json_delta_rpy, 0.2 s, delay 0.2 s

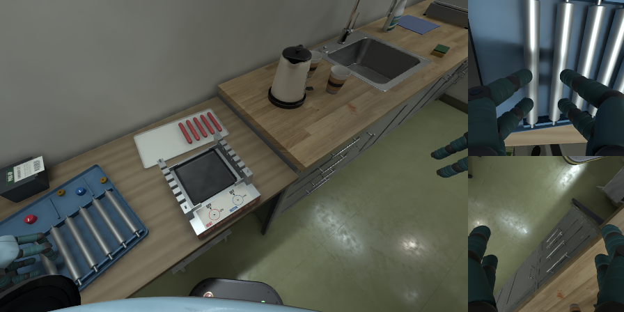R 326 -387 1071, 0 0 -100, 21 98 0, 112, tips 19 -66 131, 19 66 131, -19 66 131, -19 -66 131. L 173 481 801, 16 -13 -98, 78 -59 20, 28, tips 19 22 131, 19 -22 131, -19 -22 131, -19 22 131. Base. Camera 123 6 1347, 59 5 -81, 8 -100 0

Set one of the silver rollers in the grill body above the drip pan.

{}
